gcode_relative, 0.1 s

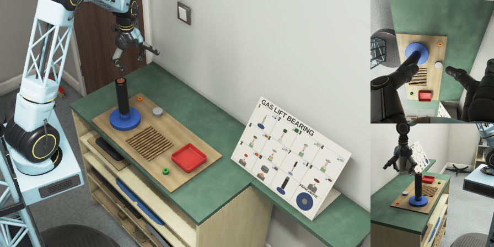R 549 363 1065, 1 0 -100, 96 27 1, 63, tips 0 -44 169, 30 125 157, 0 42 171, -30 125 157. Camera 26 -1191 2269, 33 64 -69, 89 -45 0

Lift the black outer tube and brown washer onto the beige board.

G91 G1 X-14.9 Y-12.6 Z9.7 A0.0 B0.0 C0.0 S62.8
